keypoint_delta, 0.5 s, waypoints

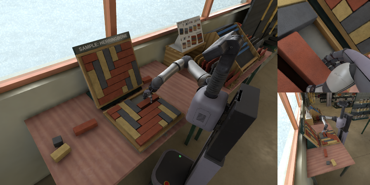R 120 867 898, 17 97 -18, -65 25 71, 55, tips 12 6 105, 17 73 106, 3 73 106, -11 73 103. Base. Camera 1720, 4 66 75, 100 -6 0

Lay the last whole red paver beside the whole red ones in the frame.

R509499489502497498510499490t500500500i500499500m500499500r500500500 B500500500
